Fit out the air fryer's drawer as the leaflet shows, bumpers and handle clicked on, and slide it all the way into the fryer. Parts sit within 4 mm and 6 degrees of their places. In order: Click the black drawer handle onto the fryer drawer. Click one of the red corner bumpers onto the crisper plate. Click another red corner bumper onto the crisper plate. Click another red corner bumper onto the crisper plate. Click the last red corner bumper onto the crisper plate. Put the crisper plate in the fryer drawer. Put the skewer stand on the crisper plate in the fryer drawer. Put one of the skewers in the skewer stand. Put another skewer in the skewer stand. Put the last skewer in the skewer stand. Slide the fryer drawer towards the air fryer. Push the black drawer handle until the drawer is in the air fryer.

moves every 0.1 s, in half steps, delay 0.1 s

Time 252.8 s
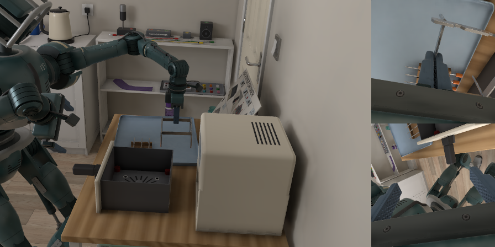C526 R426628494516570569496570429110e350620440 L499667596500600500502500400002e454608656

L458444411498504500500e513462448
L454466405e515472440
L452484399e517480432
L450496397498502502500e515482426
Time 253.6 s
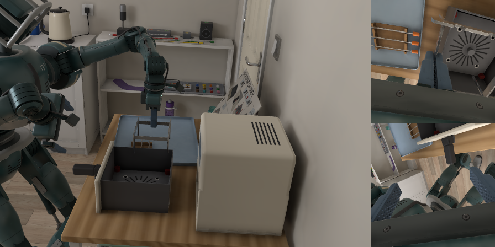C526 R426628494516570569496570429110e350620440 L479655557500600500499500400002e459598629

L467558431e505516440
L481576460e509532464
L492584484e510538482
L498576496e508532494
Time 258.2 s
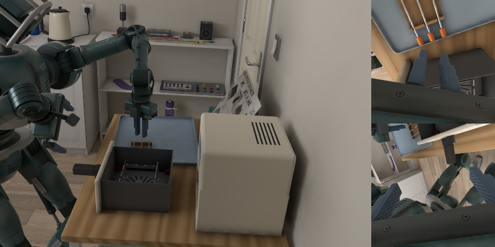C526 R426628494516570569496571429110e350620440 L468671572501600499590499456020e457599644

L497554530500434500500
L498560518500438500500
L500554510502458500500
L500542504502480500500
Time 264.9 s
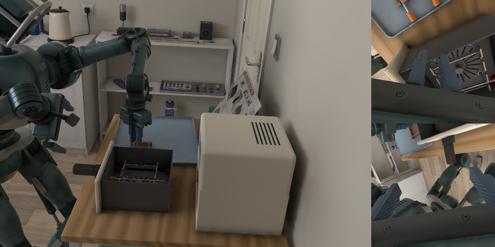C526 R426628494516570569496571429110e350620440 L466670558500600499581499441020e459598631

L528524579502436500500e485508566
L525550564502436502500e491520546
L519570550500440502500e497528530
L511568530500458500500
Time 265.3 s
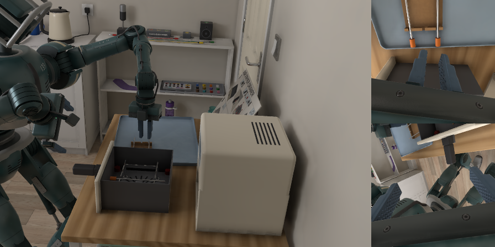C526 R426628494516570569496570429110e350620440 L472676575500600499599500485020e456601646

L506548514500478498500
L502524504
hold
hold
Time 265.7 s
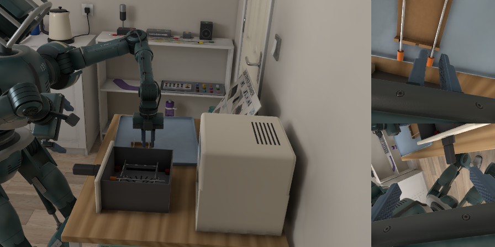C526 R426628494516570569496570429110e350620440 L474686579500600499600500506020e457605648

L500514482
L503526468502500502500
L503536462
L503538468
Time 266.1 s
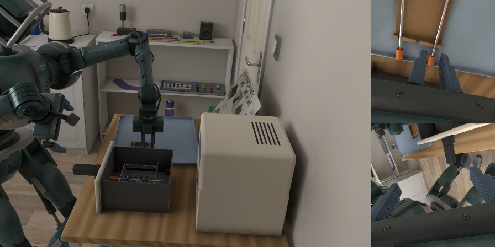C526 R426628494516570569496570429110e350620440 L474689576500600500600500506020e459606644

L502536480
L502532492
L500520498
hold
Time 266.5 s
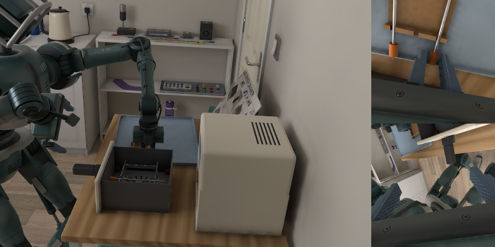C526 R426628494516570569496570429110e350620440 L475697571500600500600500506020e461610638

hold
L500500500500502500480
hold
L500500500500500500500
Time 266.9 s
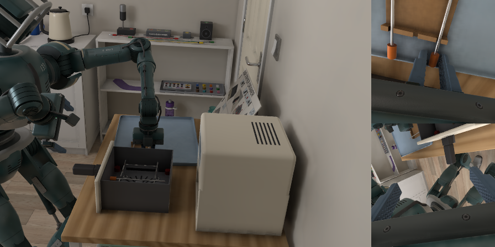C526 R426628494516570569496570429110e350620440 L475698571500600500600500506016e461611638

hold
hold
hold
L498474498e496480502
L496446492500506500500
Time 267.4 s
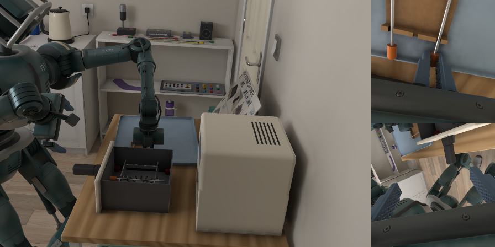C526 R426628494516570569496570429110e350620440 L475698571500600500600500506010e461611638

L490432482500530500500
L485428474500554500500
L483422468500566500500
L481420462500568500500e494464480
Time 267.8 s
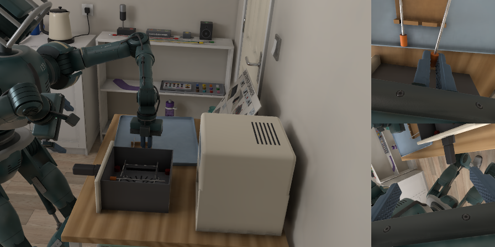C526 R426628494516570569496570429110e350620440 L473685568500600500599500485010e460605638

L475430452500568500500
L469444443500568500500
L465466435500568500500
L463484431500568500500
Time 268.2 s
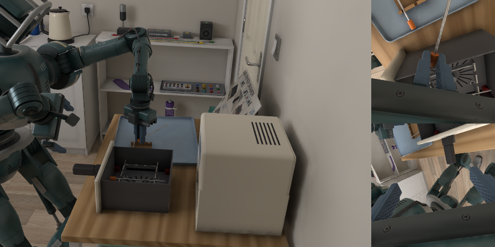C526 R426628494516570569496570429110e350620440 L468670558500600500579500439010e459599631

L461496427500568500500e503500430
L461502425500566500500e499502426
L460508421498564500500e498510422
L458514421498562500500e495516424
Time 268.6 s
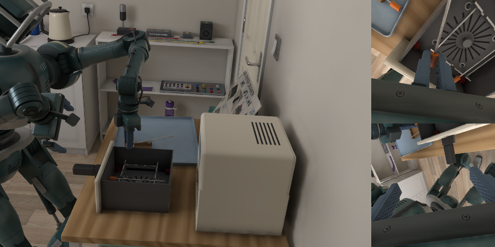C526 R426628494516570569496570429110e350620440 L460668543500600501540501408010e460599616

L463526435500554500500
L475534452500542500500
L487542472498524500500
L494544488
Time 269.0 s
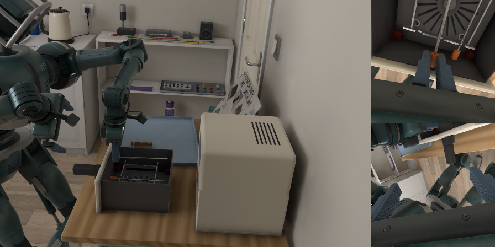C526 R426628494516570569496570429110e350620440 L452673529500600501501501400010e459603602

L498528498
L498510500
L500500500
hold
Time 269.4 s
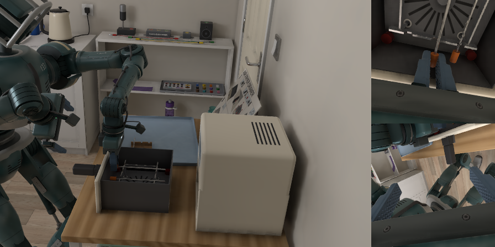C526 R426628494516570569496570429110e350620440 L451679527500600500497500400010e460607600

L500502500
L502512502
L502524504
L502526504
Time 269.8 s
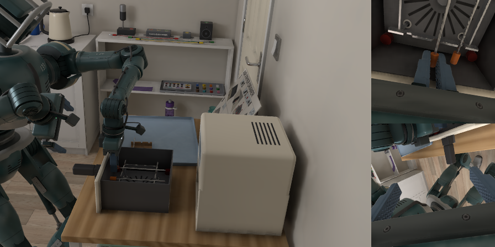C526 R426628494516570569496570429110e350620440 L452681527500600500497500400010e460608600

L500522502500500500510e500504496
L500512500
L500504500
hold
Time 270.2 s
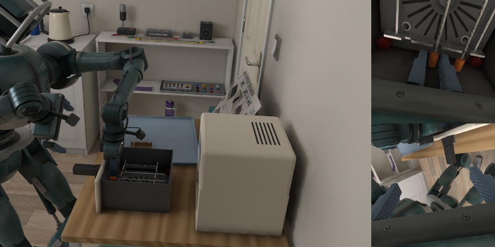C526 R426628494516570569496570429110e350620440 L452684528500600500497500400020e460609600

hold
hold
L502472502
L502444508
L505428534
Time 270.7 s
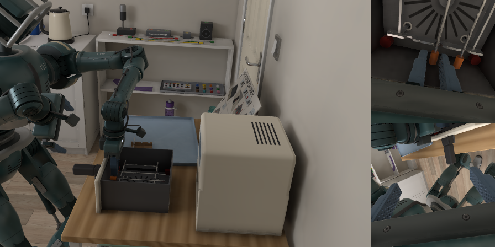C526 R426628494516570569496570429110e350620440 L452681528500600500498500400020e460608600

L509430564500498500500e503458570
L512446588500488500500e502462590
L512464600502474500500e500474600
L514484600502458500500e496486600
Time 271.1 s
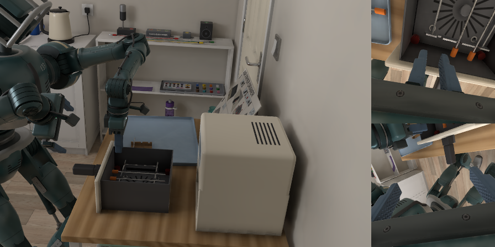C526 R426627494516570569496571429110e350620440 L454668543500600500504500400020e460600614

L514496594502444500500e490490594
L510500582500436502500
L509502568500432502500
L509510560502432500500
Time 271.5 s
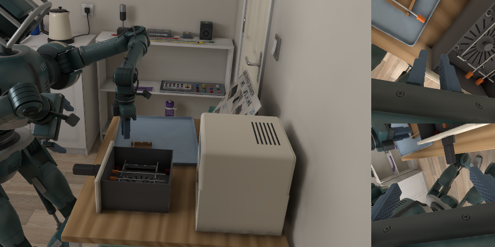C526 R426628494516570569496571429110e350620440 L456666562500600499544499410020e459598634

L509518558502432500500e487504552
L507526552502432500500e487504546
L507532544500432500500e489508538
L505538540500432500500e491514534
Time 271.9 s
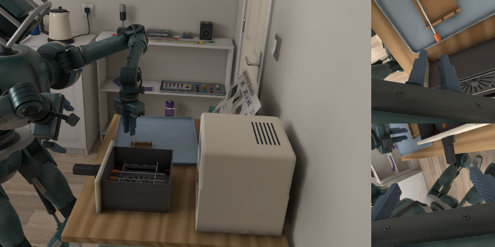C526 R426628494516570569496570429110e350620440 L458671573500600500582500443020e456599646

L505542540500430500500e491516532
L505544540500430500500e491518530
L505542536500436500500e494520524
L503538526500456500500e496514516
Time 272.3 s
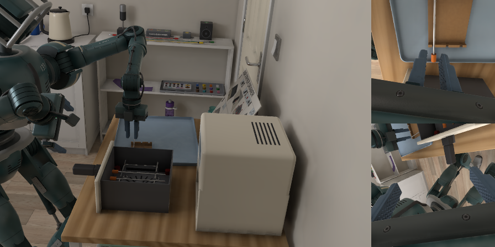C526 R426628494516570569496570429110e350620440 L459680582500600500600500490020e454602653

L502534516500478500500e500514506
L502520506500492500500
L500508502
hold
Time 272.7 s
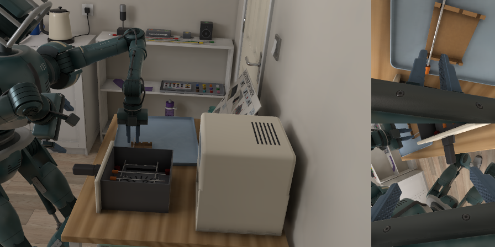C526 R426628494516570569496570429110e350620440 L459685584500600500600500506020e454605655

hold
L500516500
L500534498
L498544498502500500500e512526488
L500544500e510534494
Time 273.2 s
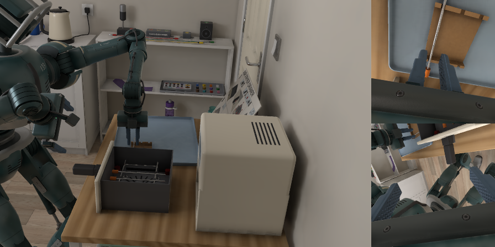C526 R426628494516570569496570429110e350620440 L459689584500600500600500506020e454607655

L500540500e508530494
L500530500
L500516500
hold
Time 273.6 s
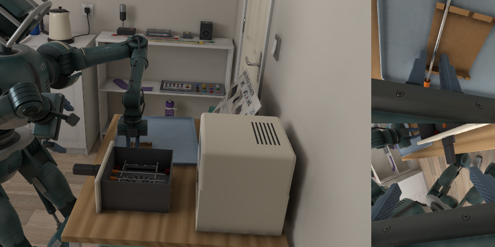C526 R426628494516570569496570429110e350620440 L459697584500600500600500506020e456613653

hold
L500500500500500500480
hold
hold
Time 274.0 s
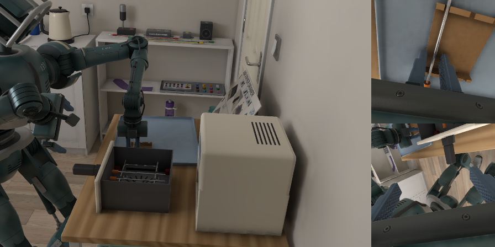C526 R426628494516570569496570429110e350620440 L459698584500600500600500506018e456613653

hold
hold
hold
L500474496
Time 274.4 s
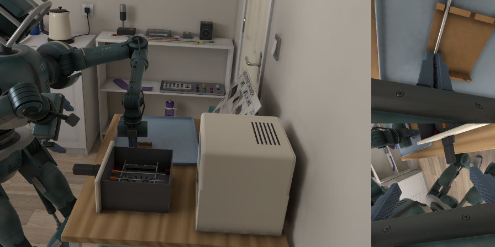C526 R426628494516570569496570429110e350620440 L459698584500600500600500506003e456613653

L502446492
L502422480
L505410468500502502500
L505402460500516502500e498452478
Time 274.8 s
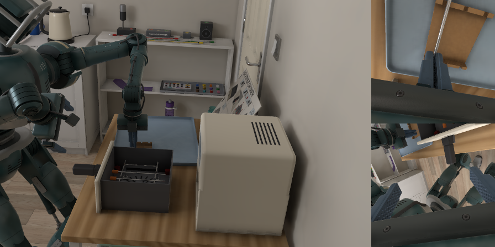C526 R426628494516570569496570429110e350620440 L459688582500600500600500506003e456609653

L505404458500530500500
L507420452500544500500
L509442446500552500500
L509466444500558500500
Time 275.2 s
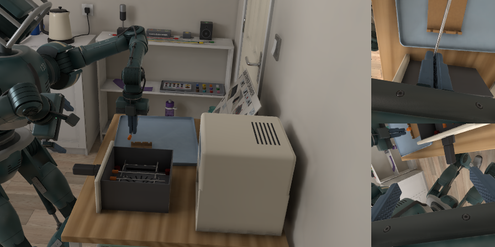C526 R426627494516570569496570429110e350620440 L461668573500600500599500486003e456601647

L507482448500562500500
L507494448500564500500e513500450
L509500444498564500500e511500446
L509504444498564500500e511506446
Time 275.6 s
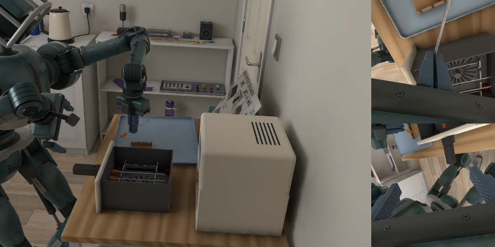C526 R426627494516570569496570429110e350620440 L462663562500600501583501444003e459599636

L507504446500566500500e509508448
L507510444500566500500
L509516440498564500500
L509524444498564500500
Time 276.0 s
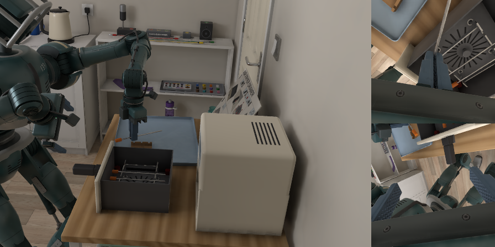C526 R426628494516570569496570429110e350620440 L464664550500600501547501412003e461601624

L507528454498562498500
L505534462500550498500e503520462
L505540470500536500500e501516468
L502544482500518500500
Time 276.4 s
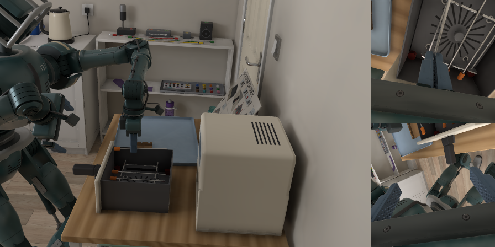C526 R426627494516570569496570429110e350620440 L466670539500600500506500400003e462606614

L502542492
L500526498
L500510500
hold
